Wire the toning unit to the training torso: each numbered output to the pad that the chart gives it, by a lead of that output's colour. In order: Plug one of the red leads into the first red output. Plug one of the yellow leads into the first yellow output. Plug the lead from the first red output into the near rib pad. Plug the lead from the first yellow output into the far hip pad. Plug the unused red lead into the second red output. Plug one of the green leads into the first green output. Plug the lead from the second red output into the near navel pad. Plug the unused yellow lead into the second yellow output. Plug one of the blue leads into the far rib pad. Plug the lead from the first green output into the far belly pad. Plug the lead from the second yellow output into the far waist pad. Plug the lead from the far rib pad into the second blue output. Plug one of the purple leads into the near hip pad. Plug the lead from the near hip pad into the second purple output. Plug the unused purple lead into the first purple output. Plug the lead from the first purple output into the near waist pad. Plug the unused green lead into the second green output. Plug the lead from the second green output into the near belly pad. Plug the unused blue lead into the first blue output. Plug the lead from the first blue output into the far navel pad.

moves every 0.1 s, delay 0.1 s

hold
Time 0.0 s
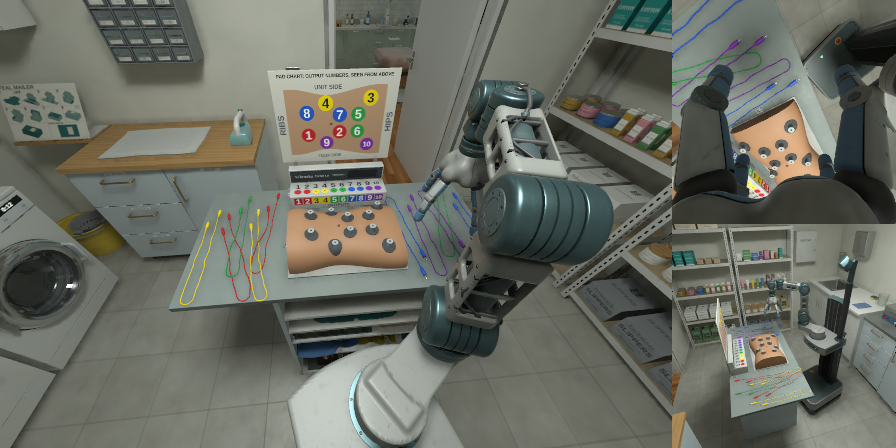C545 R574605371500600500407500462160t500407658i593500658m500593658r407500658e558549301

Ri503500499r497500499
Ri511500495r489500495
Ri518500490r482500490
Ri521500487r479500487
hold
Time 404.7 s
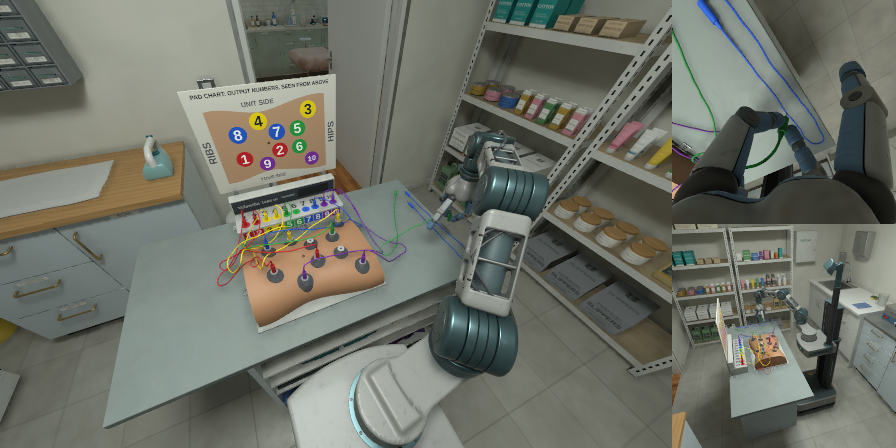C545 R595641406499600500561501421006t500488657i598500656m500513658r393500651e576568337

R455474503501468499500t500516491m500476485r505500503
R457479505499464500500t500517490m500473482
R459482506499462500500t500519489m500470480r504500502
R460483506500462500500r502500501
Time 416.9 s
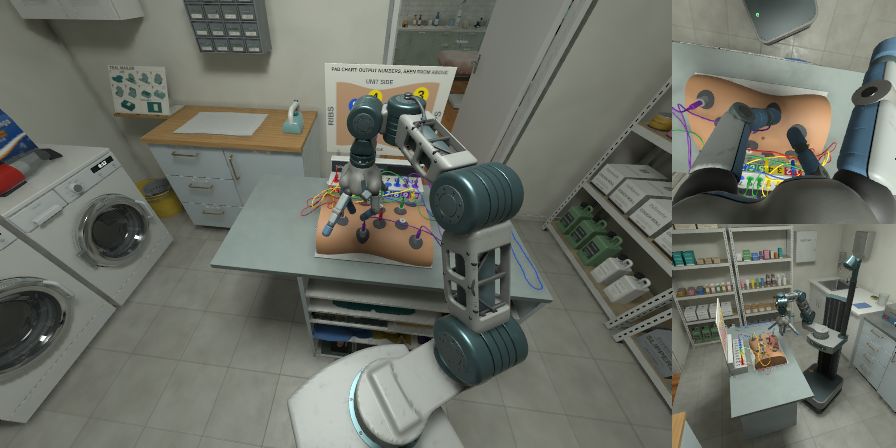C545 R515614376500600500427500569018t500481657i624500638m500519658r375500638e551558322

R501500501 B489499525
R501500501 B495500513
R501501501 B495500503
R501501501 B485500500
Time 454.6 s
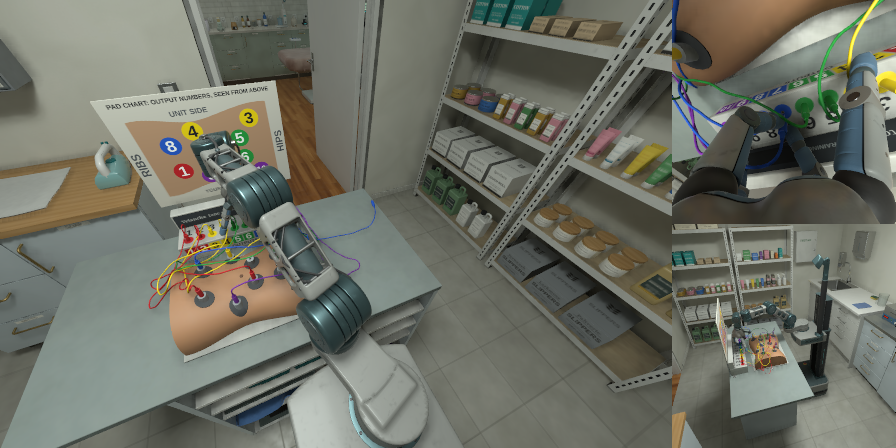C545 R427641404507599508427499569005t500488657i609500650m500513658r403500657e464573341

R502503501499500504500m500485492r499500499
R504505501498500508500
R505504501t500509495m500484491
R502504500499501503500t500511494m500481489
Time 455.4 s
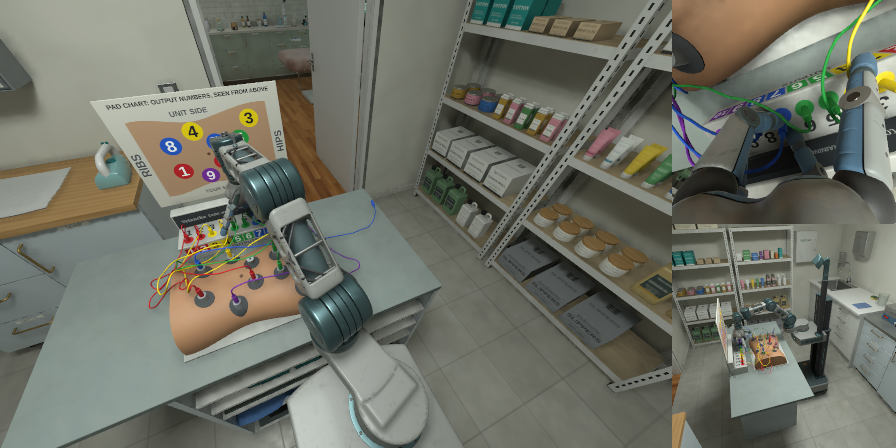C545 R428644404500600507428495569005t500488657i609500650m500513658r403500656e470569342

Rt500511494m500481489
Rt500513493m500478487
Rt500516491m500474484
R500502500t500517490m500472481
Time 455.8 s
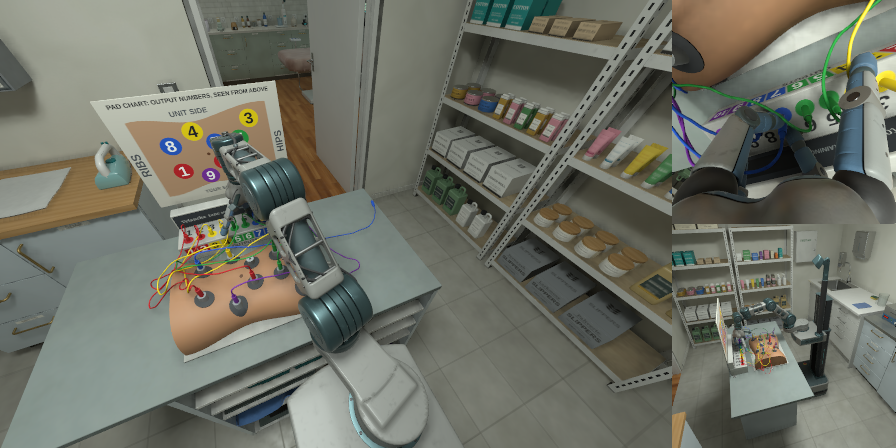C545 R428644404500600507428495569005t500489656i609500650m500513657r403500656e470569342

R500503500t500518489m500471480
hold
hold
Rt500513493m500478487r501500501
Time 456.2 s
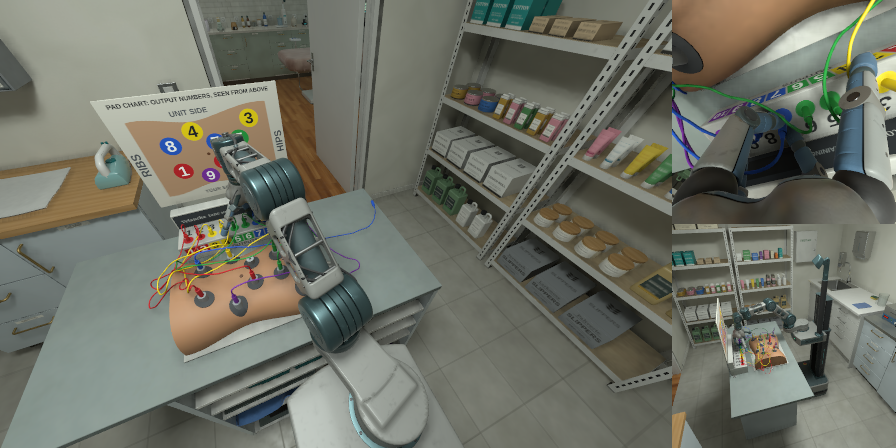C545 R428644404500600506428495569004t500489656i609500650m500512657r403500656e470569342

Rt500508497m500486493
Rt500509496m500484492
R500502500500499500500t500511494m500481489
R500505501t500514492m500477486r499500499
R501506501t500516490m500473482
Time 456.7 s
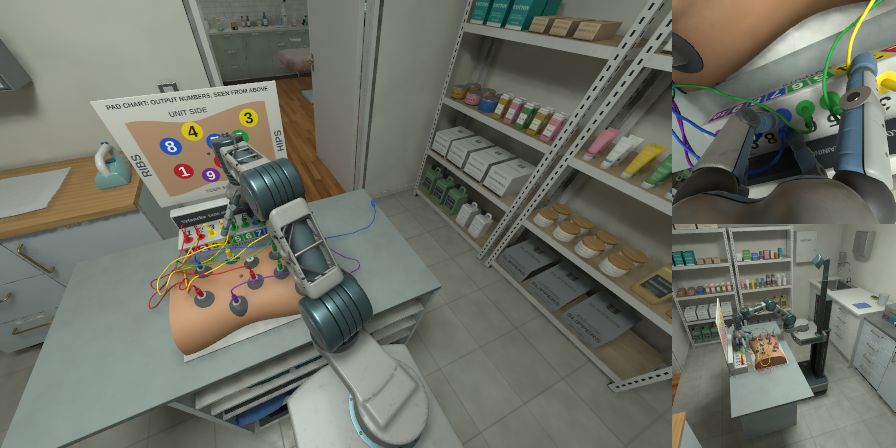C545 R428645404500600506427495569005t500489657i609500650m500513658r404500657e470569342

R501507501t500518489m500470480
R501507501t500520487m500467476
R501508500t500522486m500464473
R500509500
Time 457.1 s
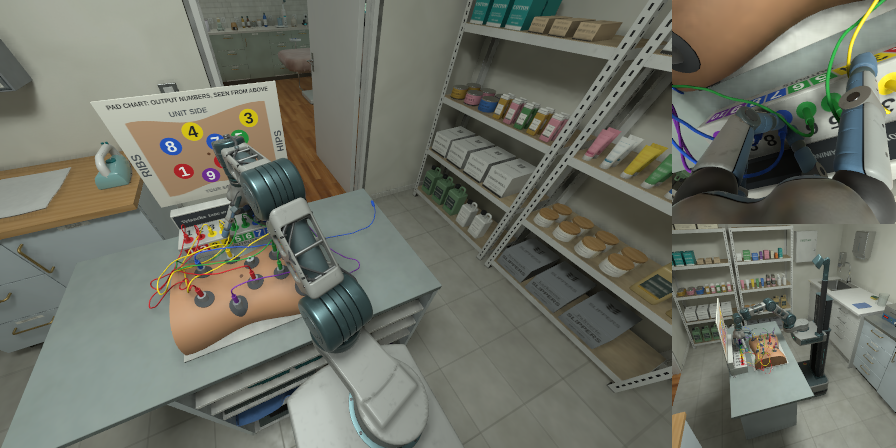C545 R428646404499600507427495568004t500490656i609500650m500513657r403500656e470569343

R500510500t500521486
R501512501
R501511501
R501510501
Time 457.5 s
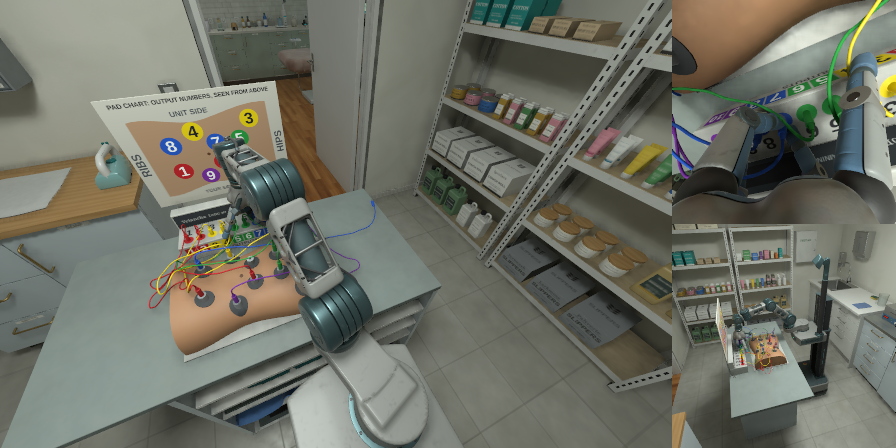C545 R428648404499600507427495568003t500490656i609500650m500512657r403500656e470569343

R501509502
R501505501
R501502501
R501499501
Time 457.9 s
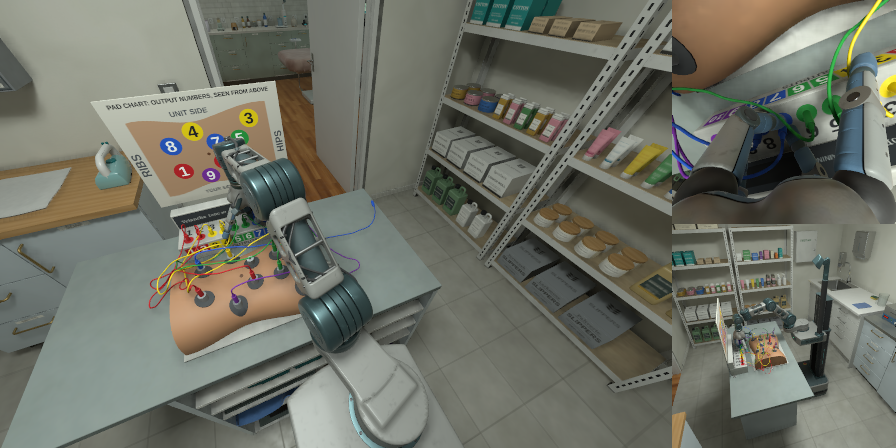C545 R428647404499600507427495568003t500489656i609500650m500512657r403500656e470569342

R501498501
R501498501
hold
R501498501
hold
R500500500
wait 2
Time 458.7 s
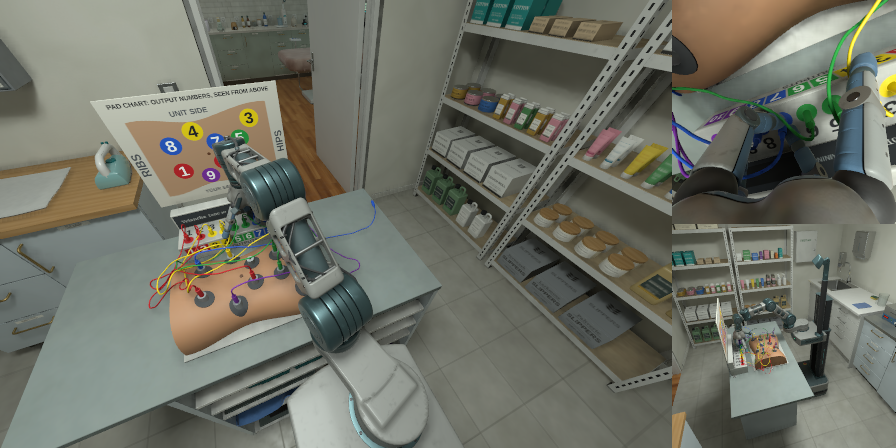C545 R428647404500600506427495569004t500489656i609500650m500512657r403500656e470569342

hold
Rm500465474
Rt500517490i503500498m500471480r495500498
Rt500505497i509500493m500488492r486500492
Rt500494501m500504499r480500488
Rt500492501m500507500
Rt500492502i505500495m500507501r486500490
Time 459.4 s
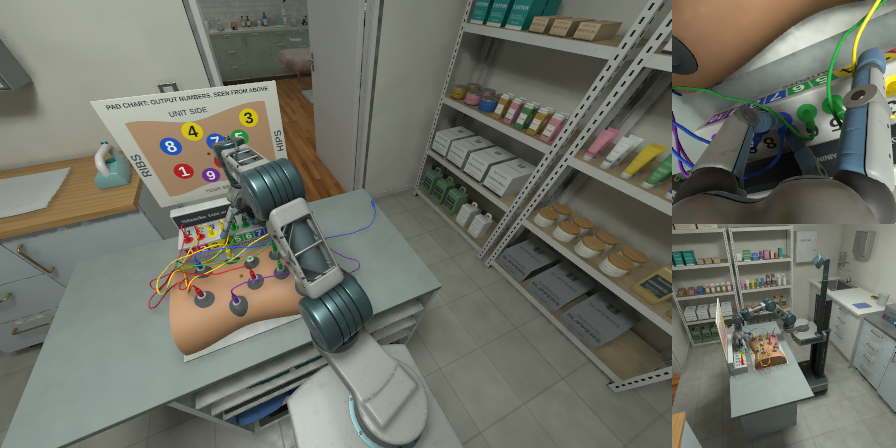C545 R428647404500600506427495569009t500486656i617500644m500514657r387500647e470569342

R501499500t500495501i505500495r491500493
R501490500t500499500i505500495m500502500
R501479500
R501468498498500500500t500501500m500499500
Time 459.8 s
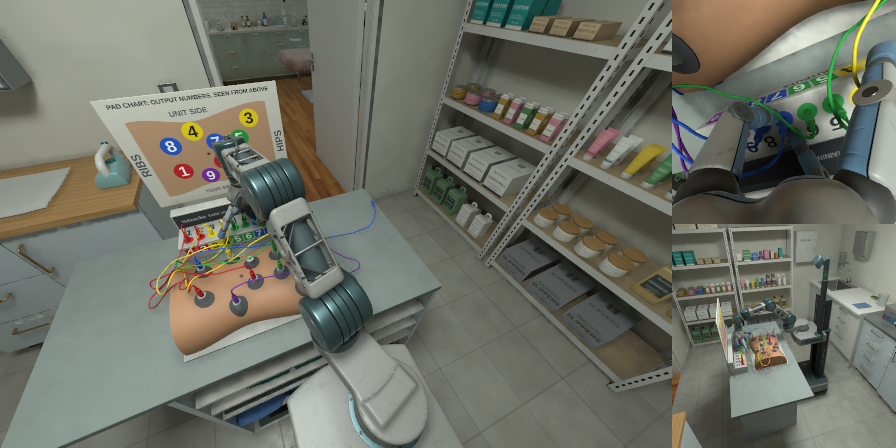C545 R428644404500600506427495569020t500480657i622500639m500520657r377500639e471568342

R502462495496500500500i501500499
R503463494496500500500
R503467495496500499500
R501479497
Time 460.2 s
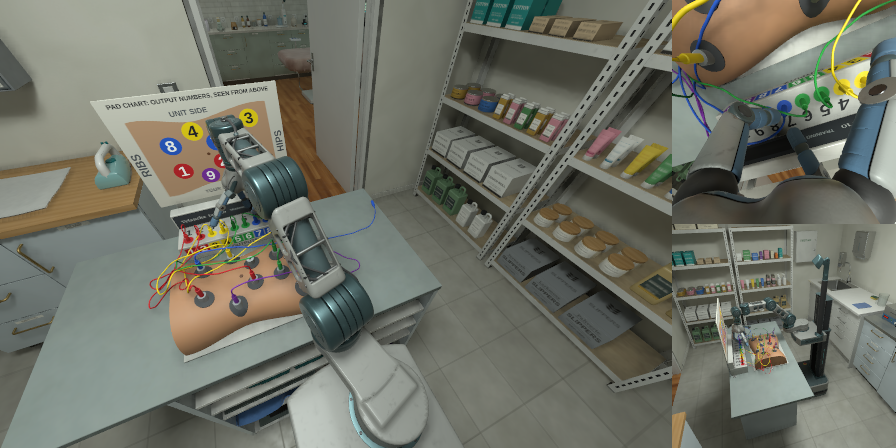C545 R429629402499600502427498569019t500481657i624500638m500519657r376500638e471568343

R500493499
hold
R501501499500500500500
hold
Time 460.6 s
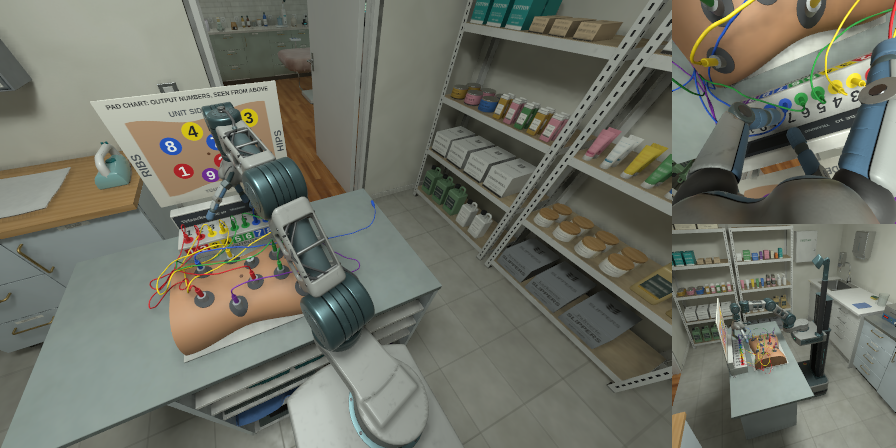C545 R429625401500600500427500569019t500481657i624500638m500519657r376500638e471569343

R500500500
hold
R501500501
R514501506
R530502513
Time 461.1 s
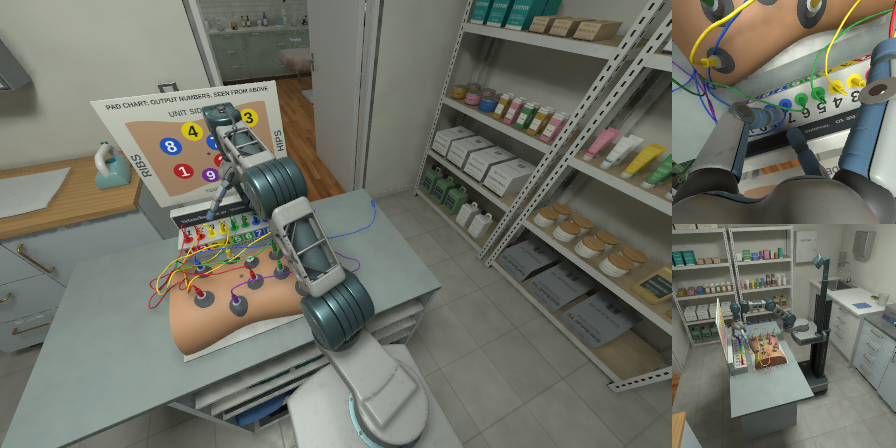C545 R430626401500600500427500568019t500481657i624500638m500519657r376500638e473568343

R547503520
R558505524
R563505526
R564505527
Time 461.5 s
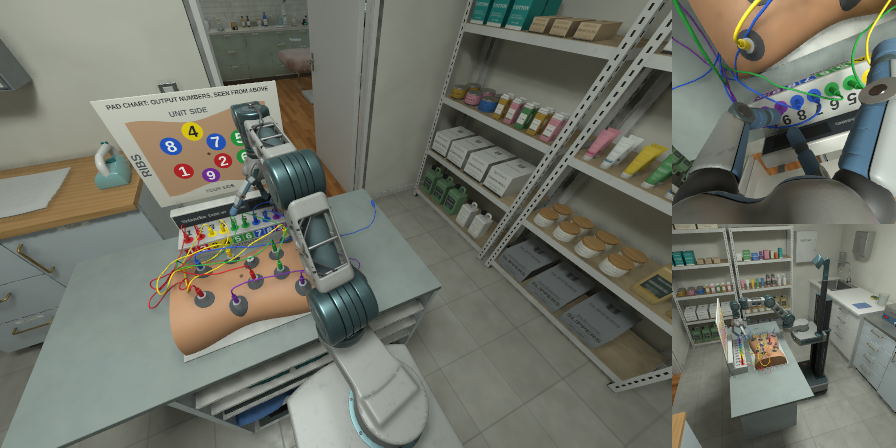C545 R451627410500600501427499569019t500481657i624500638m500519657r376500638e486564347

R563505526
R563506526
R563509526500494499500
R563512526500486499500
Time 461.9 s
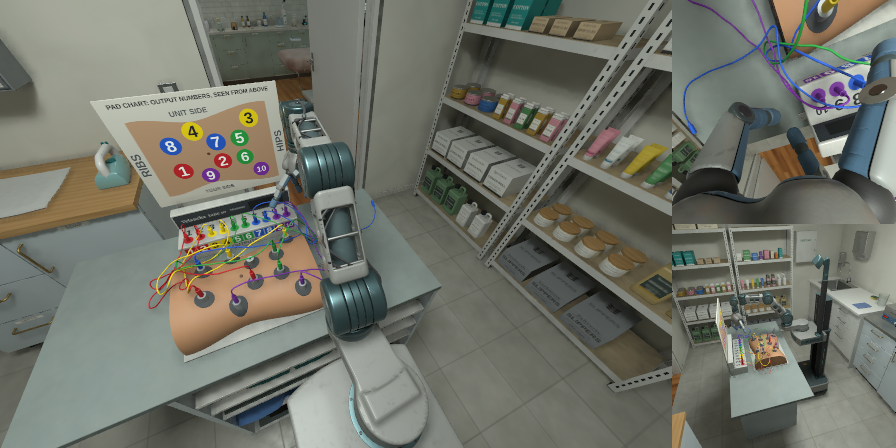C545 R478630422500600500426500568019t500481657i624500638m500519657r376500638e500565353

R561516526500479500500
R561518526500474500500
R561519525500472500500
R560519525500472500500
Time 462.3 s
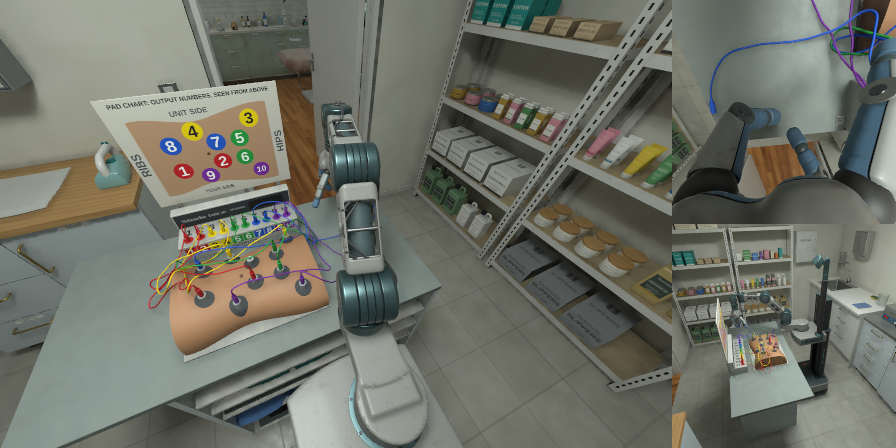C545 R505637433500600500408500540019t500481657i624500638m500519657r376500638e514570363

R560519525501472500500
R560520525501472499500
R550516521501476499500
R537512516500482500500
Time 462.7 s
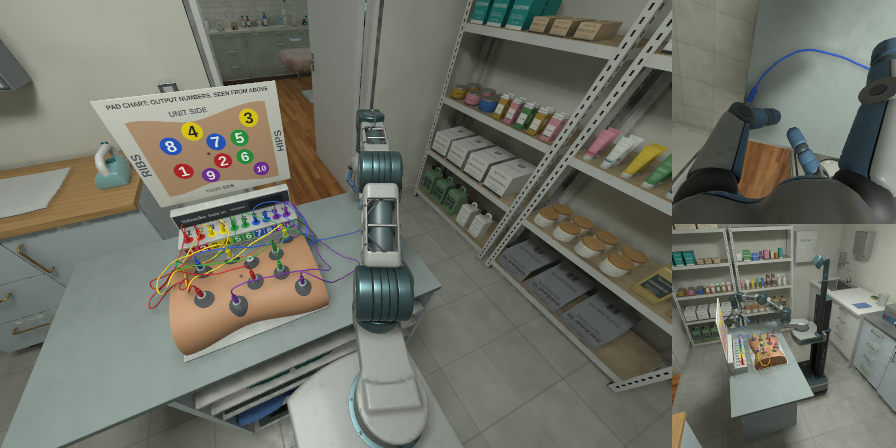C545 R530645443500600499400500500019t500481657i624500638m500519657r376500638e528583372

R520507509500489500500
R508503504
R500500501
hold
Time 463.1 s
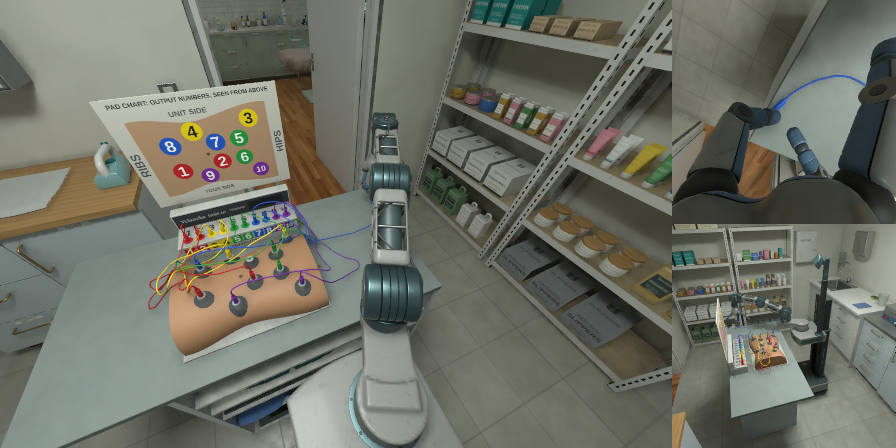C545 R538648447500600499401500486019t500481657i624500638m500519657r376500638e532589375

hold
R501515503501500500500
R502530506501499500500
R502535506
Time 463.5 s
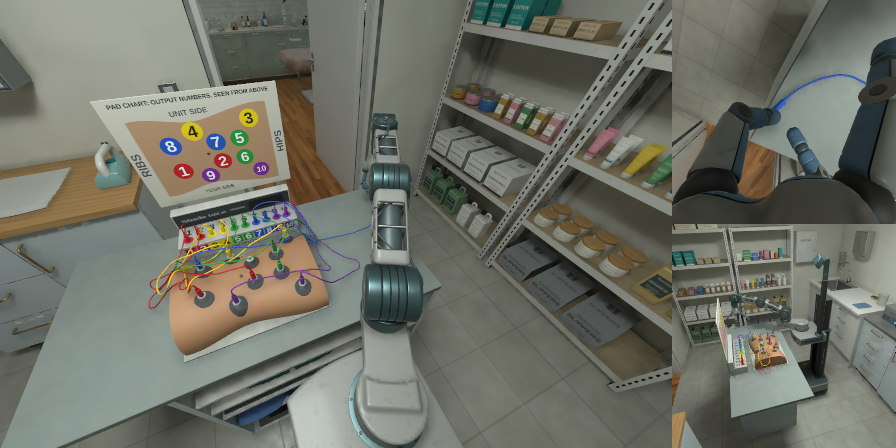C545 R538652448500600500401500486019t500481657i624500638m500519657r376500638e533591376

R502531505
R501525503
R500520501
R500511500
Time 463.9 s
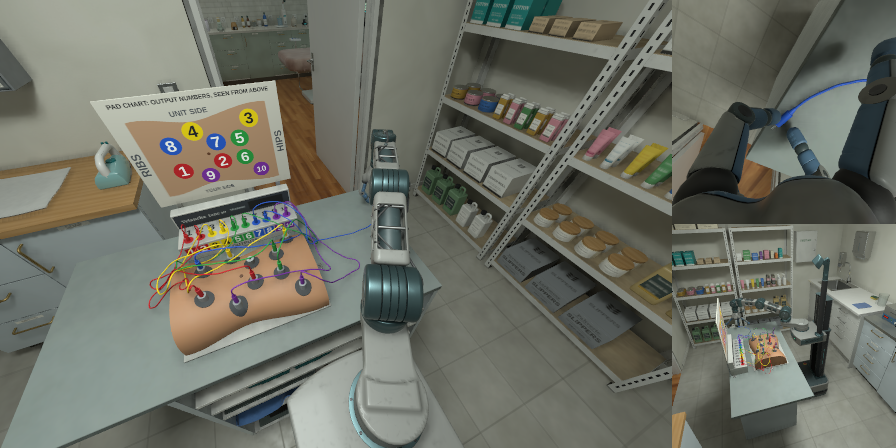C545 R539665449500600500401500486019t500481657i624500638m500519657r376500638e533595377

R500503500
Rm500501501
Rm500502501
Rt500505500m500497501
R500501501m500496501
